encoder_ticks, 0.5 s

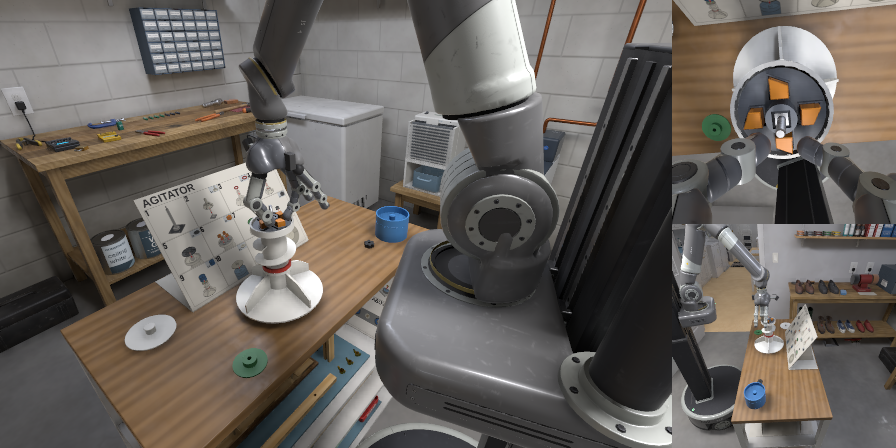R joints -6 15 -31 123 0 51 69, 462 -159 254, 2 1 -100, -45 -89 -2, 23, tips 0 -24 175, 30 110 169, 0 22 178, -30 108 170. Torso joints 796. Base. Camera 104 422 605, 31 -81 -49, -94 -35 -1
1983,2223,1696,3448,2043,2627,2839,23,0,-24,175,30,110,169,0,22,178,-30,108,170,796,0,0,2048

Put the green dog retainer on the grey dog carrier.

1963,2168,1680,3417,1967,2718,2855,25,0,-25,176,30,122,160,0,23,178,-30,124,157,796,0,0,2048
